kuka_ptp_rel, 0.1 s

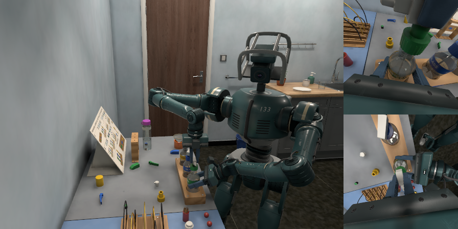R joints 102 47 -97 127 -82 86 -142, 348 -150 192, 0 1 -100, -66 76 1, 15. L joints 79 10 -120 114 -7 -47 97, 352 -155 77, 43 -77 -47, -87 -49 1, 57. Torso joints 446. Base. Camera 1183 385 753, -74 -59 -33, -63 78 1

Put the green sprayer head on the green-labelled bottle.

R: PTP_REL {A1 -0.43, A2 0.08, A3 -0.26, A4 -0.03, A5 -0.54, A6 -0.28, A7 -0.11}
R: GRIP(0.0)
L: PTP_REL {A1 0.00, A2 -0.03, A3 0.00, A4 -0.11, A5 0.04, A6 0.10, A7 0.01}
L: GRIP(47.3)
